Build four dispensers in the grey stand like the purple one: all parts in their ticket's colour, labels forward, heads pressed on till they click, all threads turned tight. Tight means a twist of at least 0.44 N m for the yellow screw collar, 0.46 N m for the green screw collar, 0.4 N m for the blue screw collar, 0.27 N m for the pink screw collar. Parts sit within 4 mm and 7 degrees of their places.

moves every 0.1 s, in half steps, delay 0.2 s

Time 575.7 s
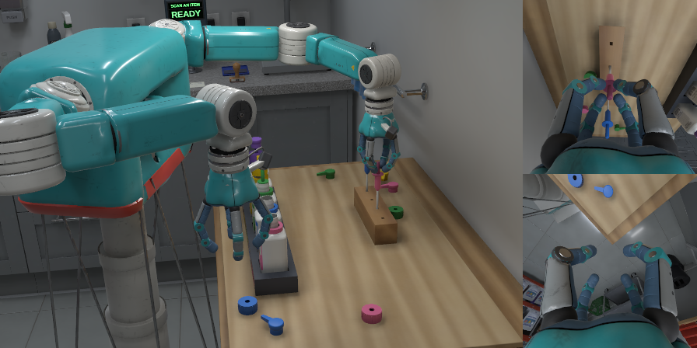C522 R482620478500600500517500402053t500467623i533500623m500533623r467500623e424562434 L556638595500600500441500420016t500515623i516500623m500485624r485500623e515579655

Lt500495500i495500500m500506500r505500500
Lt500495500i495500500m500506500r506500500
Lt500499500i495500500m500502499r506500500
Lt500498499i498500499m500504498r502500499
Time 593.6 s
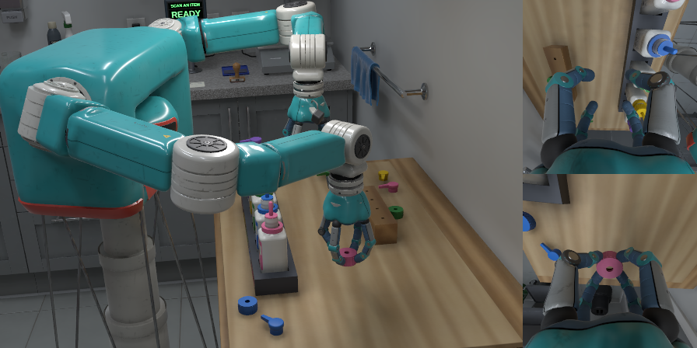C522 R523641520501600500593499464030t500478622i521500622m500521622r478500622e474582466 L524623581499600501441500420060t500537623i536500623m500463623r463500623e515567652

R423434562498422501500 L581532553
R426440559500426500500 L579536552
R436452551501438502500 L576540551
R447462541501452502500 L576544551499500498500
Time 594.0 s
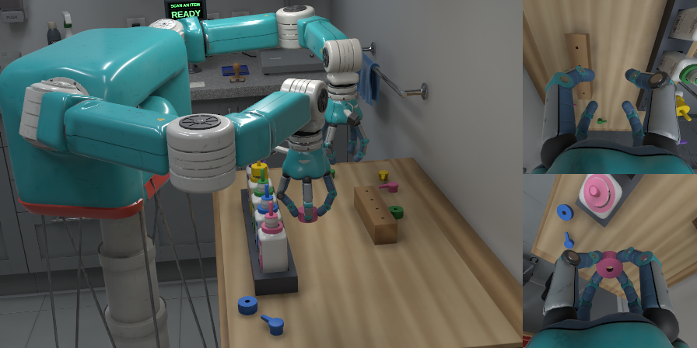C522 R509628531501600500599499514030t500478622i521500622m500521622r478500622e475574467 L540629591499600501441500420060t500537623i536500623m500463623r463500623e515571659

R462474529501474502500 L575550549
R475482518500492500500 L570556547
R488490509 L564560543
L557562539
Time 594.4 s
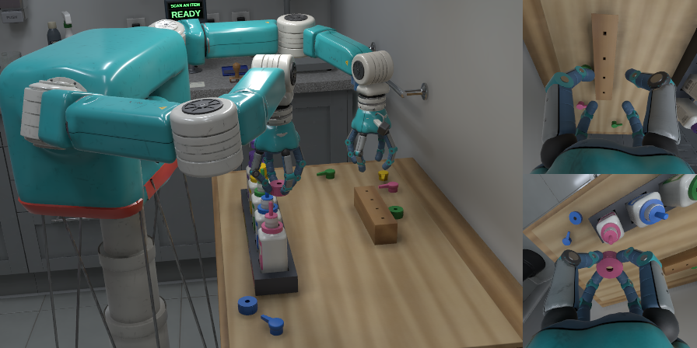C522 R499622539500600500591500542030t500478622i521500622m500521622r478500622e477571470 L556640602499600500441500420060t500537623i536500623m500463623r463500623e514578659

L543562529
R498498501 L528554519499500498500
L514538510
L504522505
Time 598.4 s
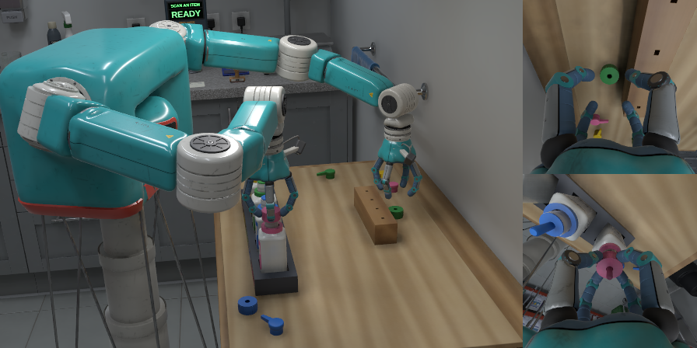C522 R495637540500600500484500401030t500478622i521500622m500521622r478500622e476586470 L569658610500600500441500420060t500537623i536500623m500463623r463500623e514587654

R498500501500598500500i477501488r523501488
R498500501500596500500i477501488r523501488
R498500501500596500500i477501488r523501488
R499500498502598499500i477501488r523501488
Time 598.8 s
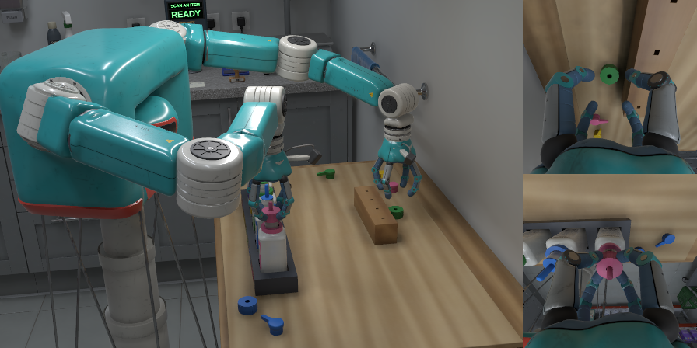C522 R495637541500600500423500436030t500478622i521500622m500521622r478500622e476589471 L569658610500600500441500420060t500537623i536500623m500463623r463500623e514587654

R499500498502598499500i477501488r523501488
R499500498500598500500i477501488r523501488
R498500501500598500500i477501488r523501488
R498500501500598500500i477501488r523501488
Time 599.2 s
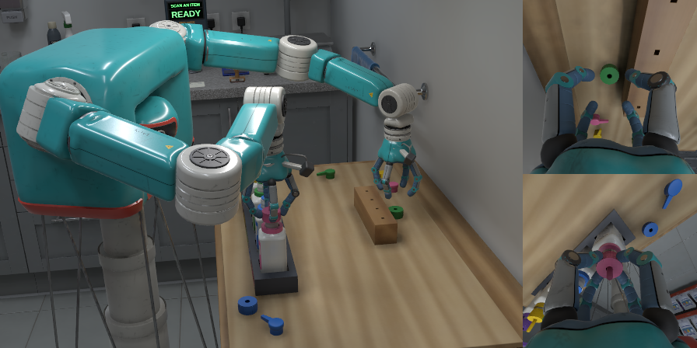C522 R495637540500600500400500501030t500478622i521500622m500521622r478500622e475591471 L569658610500600500441500420060t500537623i536500623m500463623r463500623e514587654

R497502499500598500500i477501488r523501488
R499500498500598500500i477501488r523501488
R499500498500598500500i477501488r523501488
R499500498500598500500i477501488r523501488
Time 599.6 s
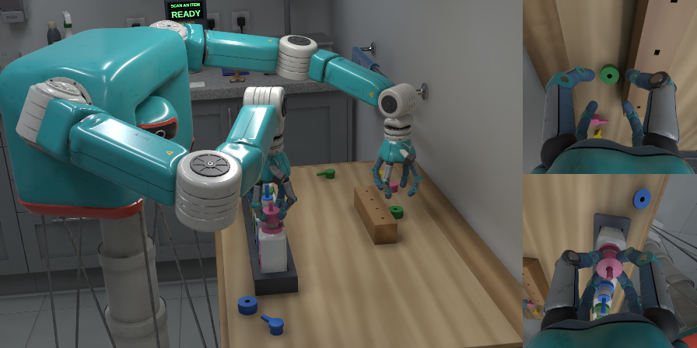C522 R495637541500600500425500566030t500478622i521500622m500521622r478500622e475594472 L569658610500600500441500420060t500537623i536500623m500463623r463500623e514587654

R497500499500588500500i477501488r523501488
R498500501500554500500i477501488r523501488
R498500501500520500500i477501488r523501488
Ri477501488r523501488
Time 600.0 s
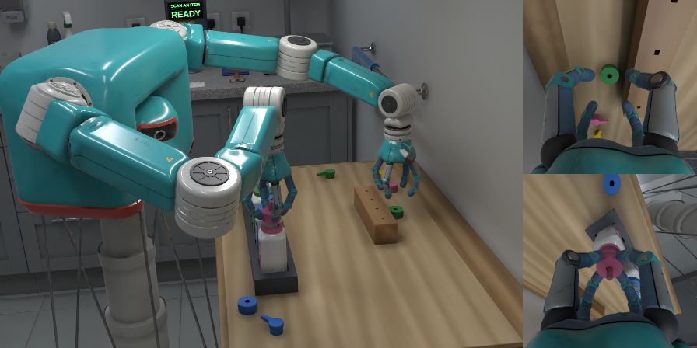C522 R495637541500600500473500596030t500478622i521500622m500521622r478500622e474597472 L569658610500600500441500420060t500537623i536500623m500463623r463500623e514587654

R499500498500502500500i477501488r523501488
Rt500510496i483501492m500484493r517501492
R497500499500502500500t500503499i495500498m500495498r505500498e499494498
R497500499500504500500t500499500i501500500m500501500r499500500e501488497
Rt500498500i502500500m500502500r498500500
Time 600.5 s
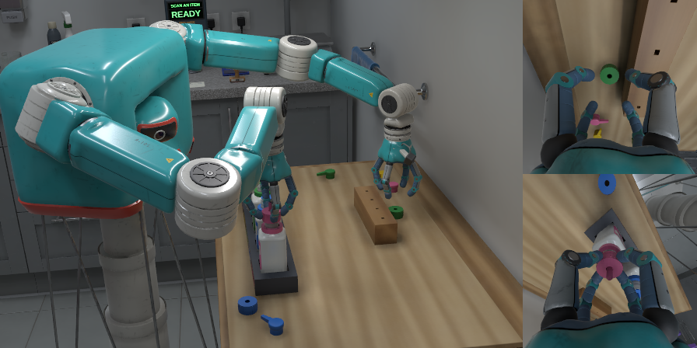C522 R495637541500600500476500597031t500477623i522500622m500522622r478500623e474597472 L569658610500600500441500420060t500537623i536500623m500463623r463500623e514587654

R498500501500494500500t500497500i503500500m500503500r497500500
R500500500500470500500t500497500i503500500m500503500r497500500e503482497
R500498500500444500500
R497496499499414498500i503500500m500502500r498500500
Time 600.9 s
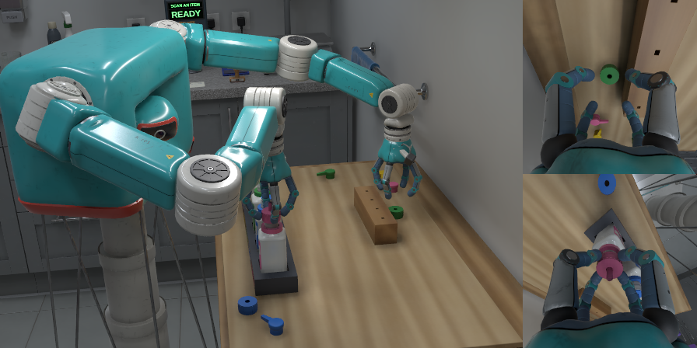C522 R495638541500600500467500595037t500474623i525500622m500525622r475500623e475594472 L569658610500600500441500420060t500537623i536500623m500463623r463500623e514587654

R496496501500392500500t500499500m500502500r498500500
R498496501500384500500t500499500
R500496500500382500500t500498500m500502500
R498498501499380498500i501500501m500502501r499500501
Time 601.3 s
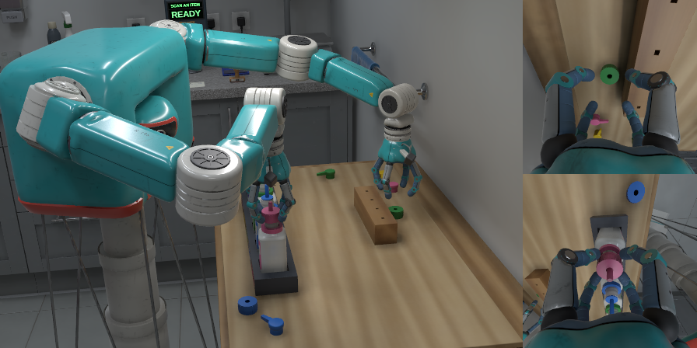C522 R495637541500600500413499549041t500473623i527500623m500527622r473500623e475590471 L569658610500600500441500420060t500537623i536500623m500463623r463500623e514587654

R498498501499380498500
R498496501497382499500r499500500
R498496501498382501500
R498496501500382500500
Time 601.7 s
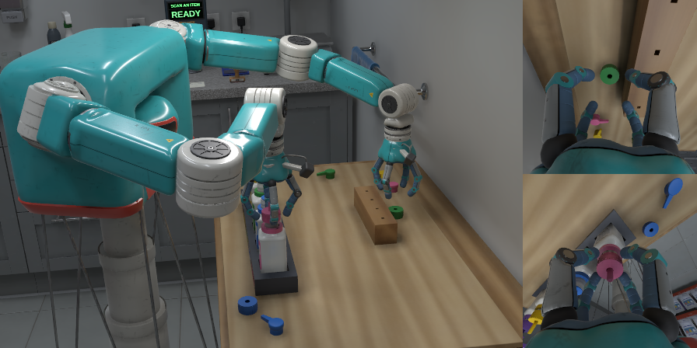C522 R495637540500600500407500464044t500471623i529500623m500529623r472500623e476587471 L569658610500600500441500420060t500537623i536500623m500463623r463500623e514587654

R498498501500382500500
R497498499500380500500
R498496501500380500500
R498496501499382498500
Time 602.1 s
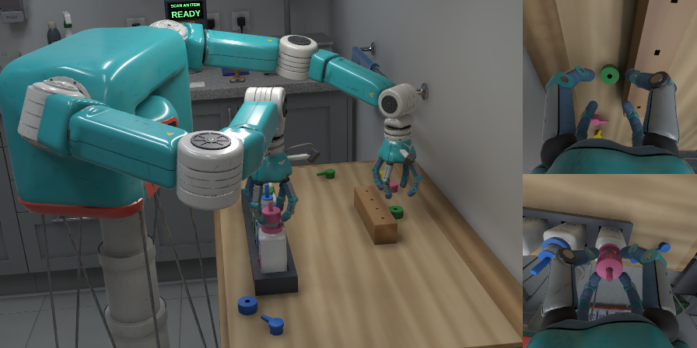C522 R495637540500600500479500402044t500471623i529500623m500529623r471500623e476584470 L569658610500600500441500420060t500537623i536500623m500463623r463500623e514587654

R498498501499382498500
R498498501498382501500
R498496501498382501500
R498496501500382500500
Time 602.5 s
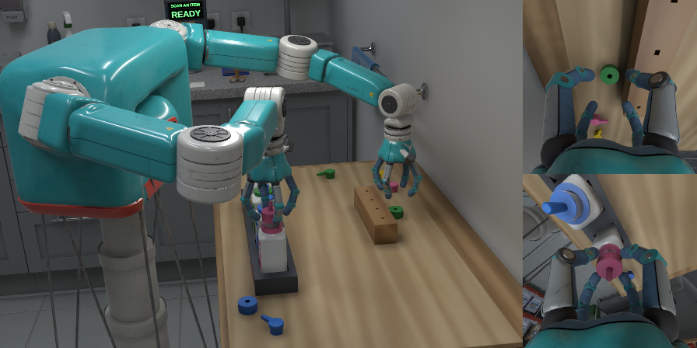C522 R495637540500600500552500415044t500471623i529500623m500529623r471500623e476582470 L569658610500600500441500420060t500537623i536500623m500463623r463500623e514587654

R497498499500380500500
R498498501500380500500
R498498501499382498500
R498498501499382498500
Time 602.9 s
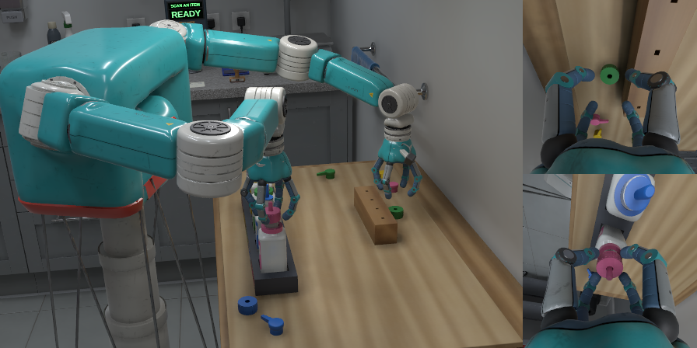C522 R495637540500600500599500486044t500471623i529500623m500529623r471500623e477580470 L569658610500600500441500420060t500537623i536500623m500463623r463500623e514587654

R498496501498382501500t500504501i494500500m500495500r504500501
R498496501498382501500
R498498501500392500500t500504500i494500500m500494500r505500500
R498498501500434500500i497500499m500498499r503500499
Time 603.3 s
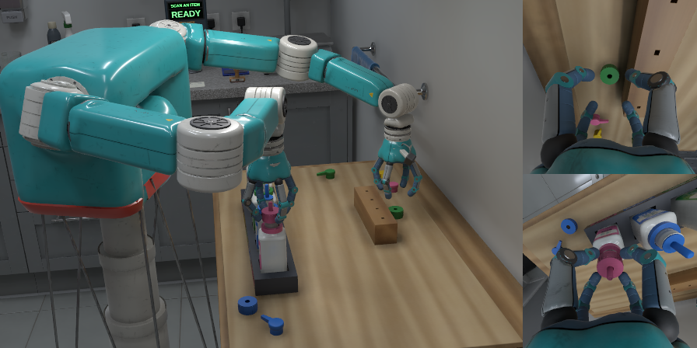C522 R495637540500600500575500567039t500474623i525500624m500526623r473500624e477578470 L569658610500600500441500420060t500537623i536500623m500463623r463500623e514587654

R498496501499476498500t500507498i491500497m500491497r510500497
Rt500512495i483500492m500483493r517500493
Rt500513495i482500492m500483493r518500492
Rm500484493
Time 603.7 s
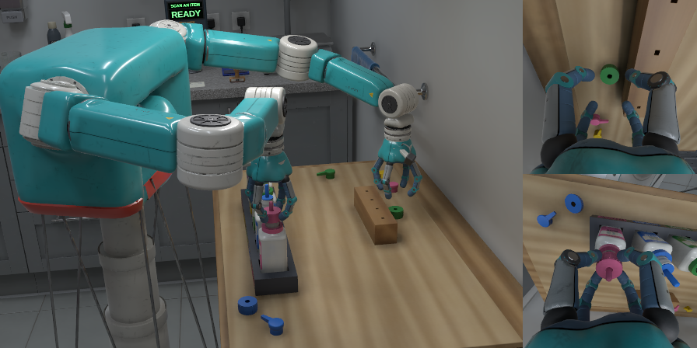C522 R495637541500600500552500586030t500478623i521500623m500521622r478500623e477578470 L569658610500600500441500420060t500537623i536500623m500463623r463500623e514587654

Ri483500492
R498498501500520500500
R498498501500546500500
R498498501500576500500
R498498501500602500500
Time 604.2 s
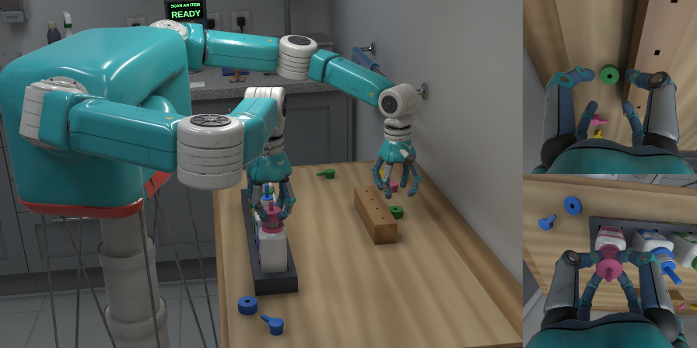C522 R495637540500600500565500576030t500478623i521500623m500521622r478500623e477578470 L569658610500600500441500420060t500537623i536500623m500463623r463500623e514587654

R498498501502614499500
R497498499502618499500
R497498499502620499500
R498498501502620499500t500512494i482500491m500483492r518500491
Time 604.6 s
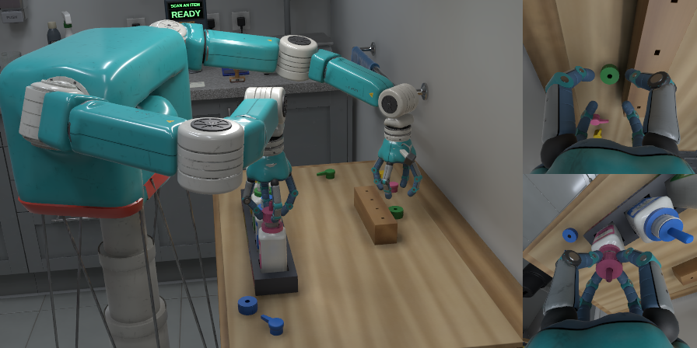C522 R495638540500600500600500507030t500478623i521500623m500521622r478500623e477580470 L569658610500600500441500420060t500537623i536500623m500463623r463500623e514587654

R498498501502618499500
R498498501501618502500t500513494i481500491m500482492r519500491
R498498501501620502500t500514493i479500489m500480490r520500490
R498496501500620500500t500515493i477500488m500479489r522500489
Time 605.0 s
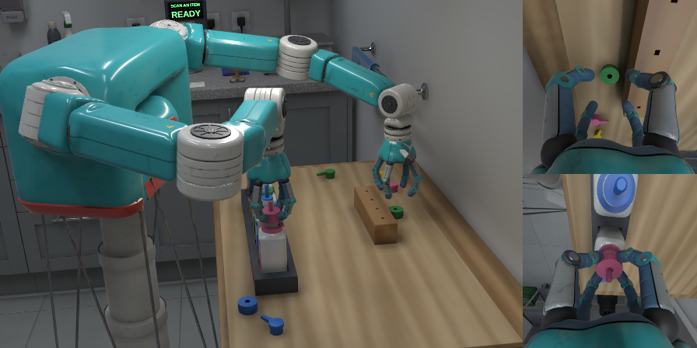C522 R495638540499600500561500421029t500478622i521500623m500521622r478500622e476582470 L569658610500600500441500420060t500537623i536500623m500463623r463500623e514587654

R498496501501618497500m500478489
R498498501501618497500
R497498499500620500500m500479489
R498498501500620500500
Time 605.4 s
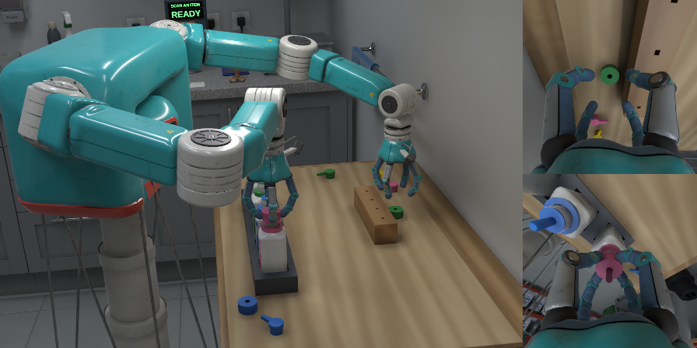C522 R495638540500600500478500402029t500478622i521500622m500521622r478500622e476585470 L569658610500600500441500420060t500537623i536500623m500463623r463500623e514587654

R498498501502618499500
R498498501502618499500
R497498499500620500500
R498498501500620500500
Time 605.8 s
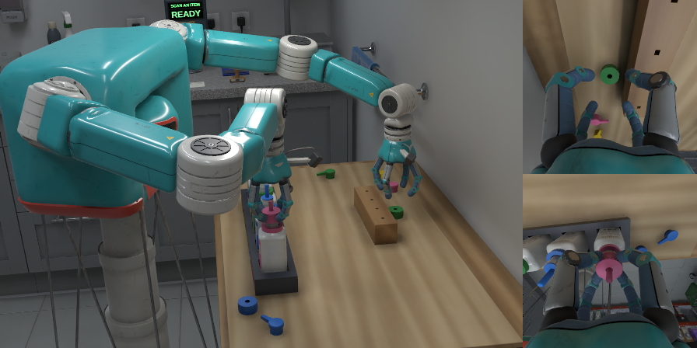C522 R495638540500600500411500455029t500478622i521500622m500521622r478500622e476588470 L569658610500600500441500420060t500537623i536500623m500463623r463500623e514587654

R498498501500618500500
R498498501500618500500e498510501
R498498501500620500500
R498498501500620500500t500514494i480500490m500481491r520500491
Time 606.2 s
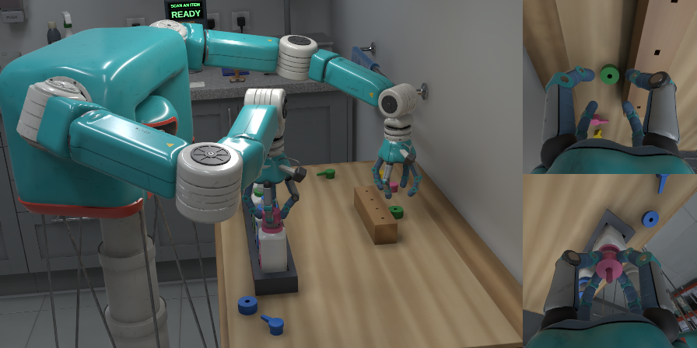C522 R495638541500600500408500540029t500478622i521500622m500521622r478500622e475590471 L569658610500600500441500420060t500537623i536500623m500463623r463500623e514587654

R497498499500618500500t500506497i490500496m500491496r509500496
R498498501500616500500t500499500i501500500m500501500r499500500
R498498501500584500500t500498500i502500500m500502500r498500500
R498498501499538498500t500497500i503500500m500503500r497500500
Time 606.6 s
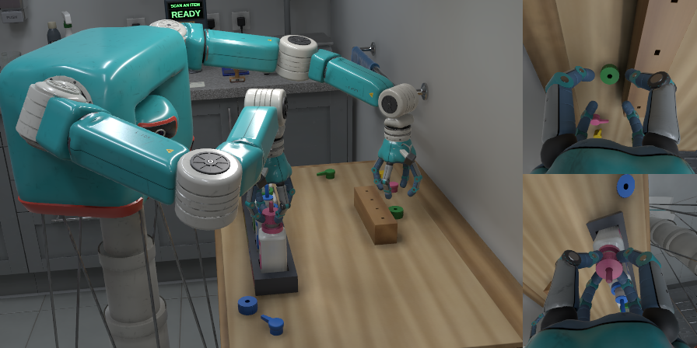C522 R495638541500600500461500592031t500477623i521500623m500522622r477500622e475594471 L569658610500600500441500420060t500537623i536500623m500463623r463500623e514587654

R500496500499490498500t500496500i503500500m500503500r497500500
R498496501500454500500t500497500
R497496499500422500500t500499500
R497498499500398500500i503500500m500502500r499500500
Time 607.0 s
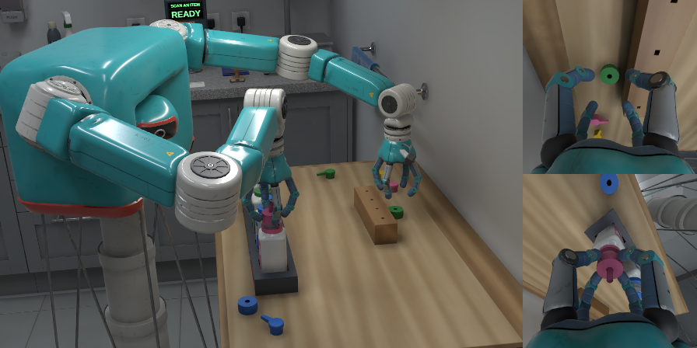C522 R495638541500600500462500592038t500473623i525500623m500525622r474500623e475594472 L569658610500600500441500420060t500537623i536500623m500463623r463500623e514587654

R498498501500386500500t500499500r499500500
R499498503500382500500m500502500r499500500
R498496501497382499500i502500500r498500500
R498496501497382499500m500502500
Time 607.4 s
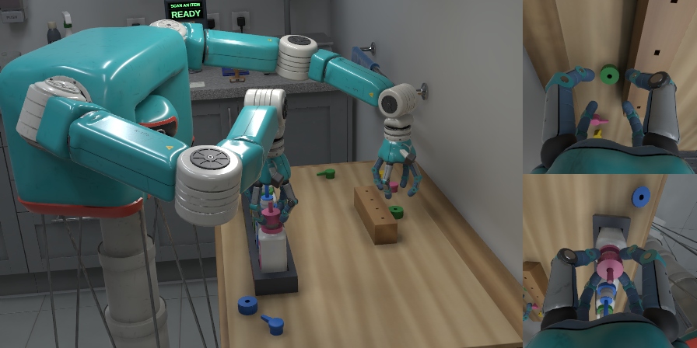C522 R495638541500600500404500526041t500472623i527500623m500527622r473500623e475590471 L569658610500600500441500420060t500537623i536500623m500463623r463500623e514587654

R498496501500382500500
R497498499500382500500t500499500
R498498501500380500500m500501500
R498496501500380500500
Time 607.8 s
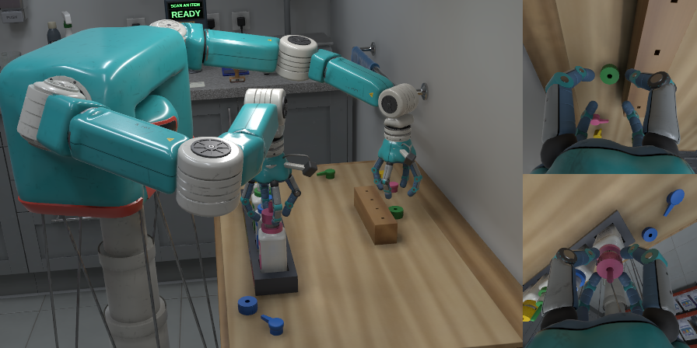C522 R495638540500600500418500443043t500472623i529500623m500528622r471500623e476587470 L569658610500600500441500420060t500537623i536500623m500463623r463500623e514587654

R498498501500382500500
R498498501499382498500
R498496501497380499500
R498496501498382501500
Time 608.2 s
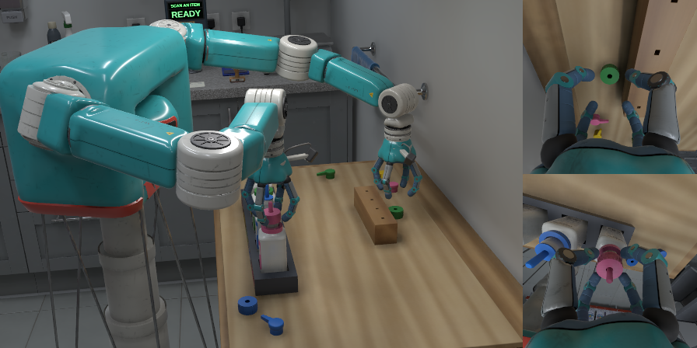C522 R495638541500600500481500402044t500471623i529500623m500529622r471500623e476584470 L569658610500600500441500420060t500537623i536500623m500463623r463500623e514587654

R498498501500382500500
R498498501500382500500
R497496499500380500500
R498496501500380500500
